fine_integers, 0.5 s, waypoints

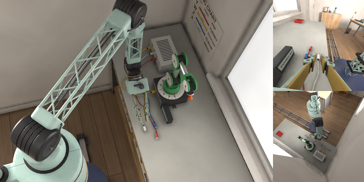R 208 -526 63, -80 1 -60, 1 100 0, 23. Base. Camera -437 -209 1718, 44 -17 -88, -28 -96 5
20818,-52619,6275,-85,-22133,-44,2283,0,0,0

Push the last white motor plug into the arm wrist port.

18060,-52495,2976,-69,-22158,-30,2283,-1,2,0
